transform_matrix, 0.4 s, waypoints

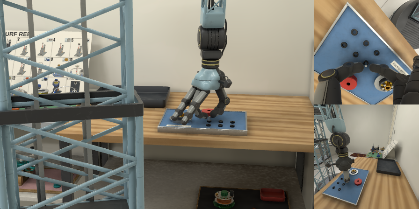R 390 -486 37, 0 1 -100, -35 94 0, 14, tips 0 -20 158, 30 124 157, 0 17 160, -30 123 159. Camera -1277 19 580, 94 -18 -28, -19 -98 -1
matrix: -0.937 -0.348 0.000 0.390 -0.348 0.937 0.005 -0.486 -0.002 0.005 -1.000 0.037; gripper: 0.014; thumb: 0.000 -0.020 0.158; index: 0.030 0.124 0.157; middle: 0.000 0.017 0.160; ring: -0.030 0.123 0.159

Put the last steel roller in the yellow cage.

matrix: -0.937 -0.348 0.000 0.390 -0.348 0.937 0.005 -0.486 -0.002 0.004 -1.000 0.037; gripper: 0.001; thumb: 0.000 -0.014 0.158; middle: 0.000 0.009 0.160; ring: -0.030 0.125 0.156
